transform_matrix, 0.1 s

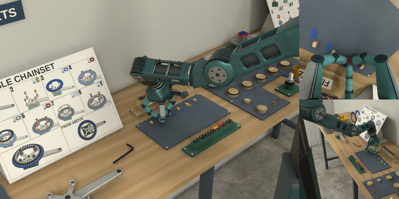R 304 450 5, 0 0 -100, -69 72 0, 16, tips 0 -15 137, 14 8 137, -14 8 137. Base. Camera -808 364 843, 82 9 -56, 9 -100 -3
matrix: -0.721 -0.693 0.001 0.304 -0.693 0.721 -0.003 0.450 0.001 -0.003 -1.000 0.005; gripper: 0.016; thumb: 0.000 -0.015 0.137; index: 0.014 0.008 0.137; middle: -0.014 0.008 0.137
base: 0.000 0.000 0.000

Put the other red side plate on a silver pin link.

gripper: 0.007; thumb: 0.000 -0.010 0.137; index: 0.009 0.005 0.137; middle: -0.009 0.005 0.137
base: 0.000 0.000 -0.001
